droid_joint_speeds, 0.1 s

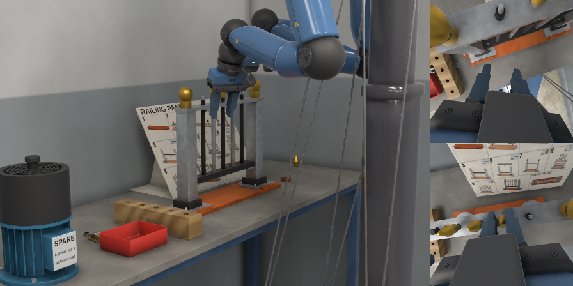R joints -40 -12 130 -19 -93 35, 389 -51 325, 51 0 -86, -1 -100 0, 19. L joints -21 -31 136 3 -84 -8, 304 118 279, 33 -18 -92, -48 -88 0, 38. Torso joints 822. Base. Camera -681 1491 483, 58 -79 -17, -81 -59 -1

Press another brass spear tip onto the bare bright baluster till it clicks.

[-0.01, -0.02, 0.05, -0.01, -0.02, 0.00, 0.59, -0.03, -0.04, 0.03, -0.02, 0.03, 0.03, 0.60, 0.002, 0.000, 0.000, 0.00]
